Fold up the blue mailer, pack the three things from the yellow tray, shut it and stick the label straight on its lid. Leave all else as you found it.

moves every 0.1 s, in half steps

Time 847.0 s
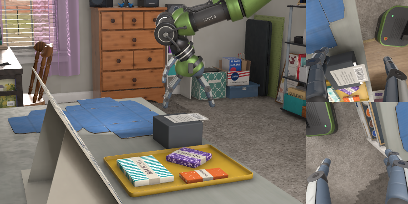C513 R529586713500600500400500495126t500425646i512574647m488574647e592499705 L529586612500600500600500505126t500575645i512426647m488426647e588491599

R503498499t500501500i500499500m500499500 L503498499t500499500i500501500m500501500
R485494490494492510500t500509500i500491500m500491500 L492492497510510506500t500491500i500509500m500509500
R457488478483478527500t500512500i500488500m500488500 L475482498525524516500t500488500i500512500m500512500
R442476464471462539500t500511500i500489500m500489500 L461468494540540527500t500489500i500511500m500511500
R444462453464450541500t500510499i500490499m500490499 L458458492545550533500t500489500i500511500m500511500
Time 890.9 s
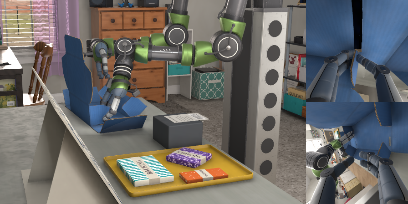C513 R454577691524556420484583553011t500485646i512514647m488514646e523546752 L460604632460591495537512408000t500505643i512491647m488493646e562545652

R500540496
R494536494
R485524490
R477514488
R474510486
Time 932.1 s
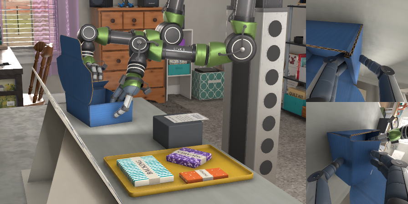C513 R443589686529558424544421457065t500458646i512541647m488540647e517545748 L468601636452588497539518410003t500512642i512492645m488492645e574547653

R509516486539510532500t500507499i500495499m500495499
R507516488539512532500
R505514489540512530500i500495500
R504514490539514529500t500506500i500495500m500496500
R504516490539514529500t500505500i500495500
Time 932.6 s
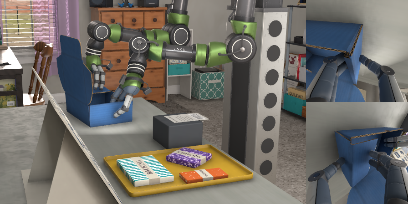C513 R444593684509580441554446435055t500463645i512536646m488536646e523546748 L468601636452588497539518410003t500512642i512492645m488492645e574547653

R503516492539514529500t500505500i500495500m500496500
R502516494537512528500t500505500i500494500m500496500
R500516496532512527500t500505500
R498514499531512526500t500505500i500495500m500497500
R499514502526510523500t500505500i500495500m500497500
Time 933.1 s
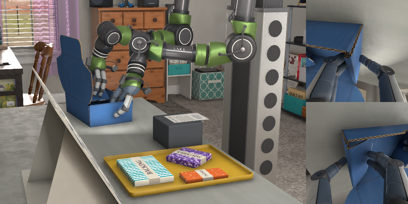C513 R443596684489592462555474421045t500469645i512531646m488531646e525546746 L468601636452588497539519410003t500512642i512492645m488492645e574547653

R499512502522510521500i500495500m500496500
R498510503517508518500t500504500i500494500
R497508505512506515500t500504500m500496500
R496506507t500504499i500495499
R495506508t500505499i500495499m500496499
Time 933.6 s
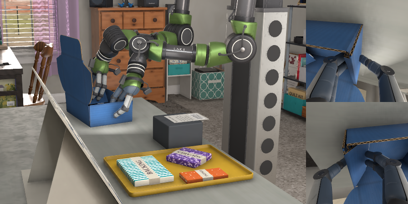C513 R443598685476594474553490416036t500473645i512527646m488526646e526546746 L468601636452588497539519410003t500511642i512492645m488492645e574547653

R495508511498500503500t500505499i500494499m500496499
R493510515494500506500
R493510515489498507500i500495500m500498500
R495510511487496506500t500502500i500494500
R498508506485496505500t500502500i500494499m500498500
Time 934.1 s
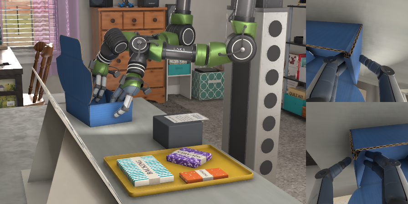C513 R441599686474592471553488416029t500478644i512527647m488523645e528547748 L468601636452588497539519410003t500511642i512492645m488492645e574547653

R500510504486496503500t500503500i500493499m500497500
R500510504486494500500t500504499i500492498m500496499
R500510504487494501500t500504499i500491498m500495499
Rt500504499i500491498m500494499
Rt500504499i500490498m500494499
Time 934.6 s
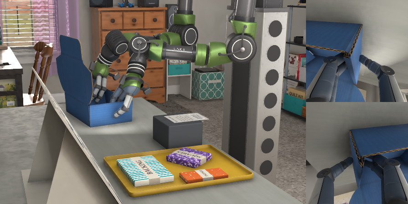C513 R441601686474588460557481420022t500483643i512524646m488521645e531547751 L468601636452588497539519410003t500511642i512491645m488492645e574547653

Rt500504499m500494499
R501504503500500500500t500504498i500490498m500494498
Rt500505498i500490498m500493498
Rt500507498i500488498m500491498
Rt500507498i500488497
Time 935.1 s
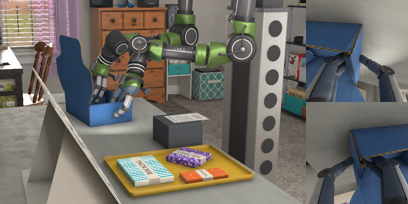C513 R441601686474588460557480420019t500485643i512522646m488519645e531547751 L468601636452588497539519410003t500511642i512491645m488492645e574547653

Rt500508498i500487497m500491498
Rt500509497i500487497m500490497
Rt500510496i500486496m500489496
Rt500511496i500486496m500488496
Rt500512495i500485495m500488496
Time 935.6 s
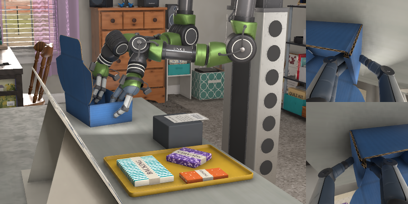C513 R441601687474588460557480420016t500486643i512520646m488517645e531547752 L468601636452588497539519410003t500511642i512492645m488492645e574547653

Ri500485495m500487496
Rt500513495i500484495
Rm500486495
Rt500514494i500484495m500486495
Rt500515493i500483494m500485494
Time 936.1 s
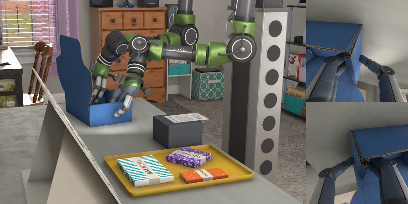C513 R441601687474588460557481420013t500487643i512518646m488516645e531547752 L468601636452588497539519410003t500511642i512492645m488492645e574547653

R502500501
Rt500517493i500482494m500484494
hold
Rt500518492i500482493m500483493
Rt500518491i500481492m500482492
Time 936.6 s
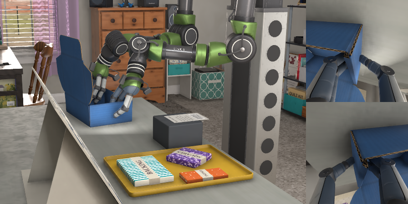C513 R441601687474588460557481420011t500487642i512517646m488515645e531547752 L468601636452588497539519410003t500511642i512492645m488492645e574547653

hold
Rt500520490i500480491m500481492 Lt500481491i500518492m500517492
Lt500494498i500505498m500505498
Lt500501500i500499500m500499500
Rt500521489i500479491m500480491 Lt500502500i500498500m500498500
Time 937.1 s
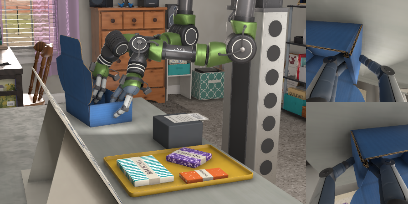C513 R441601687474588460557481420010t500488642i512516646m488514645e531547752 L468601636452588497539519410005t500512643i512490646m488491646e574547653

Lt500503500i500497500m500497500
Rt500522488i500478490m500479490 Lt500504500i500495500m500495500
Lt500511501i500488500m500488500
Rt500523488i500478489m500478489 Lt500513502
Rt500523488i500476489m500477489 Lt500508502
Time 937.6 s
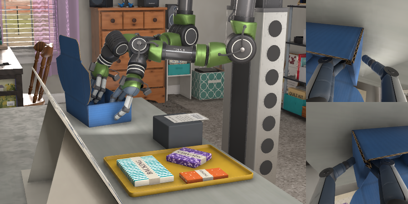C513 R441601687474588460557481420008t500490641i512515646m488513645e531547752 L468602636452588497539519410025t500523644i512480646m488481646e574547653

Lt500501502m500496501
L502492501t500498501
L503468499
R502498501 L504442498t500506500i500494500m500494500
L507428500t500515500i500485501m500486500
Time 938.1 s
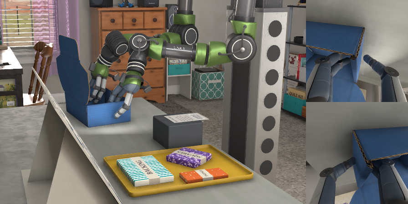C513 R441601687474588460557481420006t500490641i512515646m488513645e531547752 L468598636452588497539519410032t500525645i512476646m488476647e575547653

L510428504t500522500i500478501m500478500
L510432506t500526500i500473500m500473500
L510434506t500528500i500472500m500471500
Rt500521489i500476488m500477488 L509436508t500522499i500477499m500477499
L504438512t500514499m500486499
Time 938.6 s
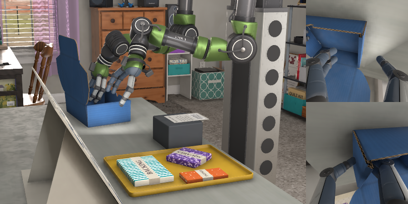C513 R441601687474588460557481420006t500490641i512514646m488513645e531547752 L470585637452588497539519410103t500561646i512441647m488441647e575547653

L492444521503500495500
L480452528506500490500t500502500
R502502501 L467468534509500486500
R502504501 L458482537510500488500
R502506501 L452496538509502489500
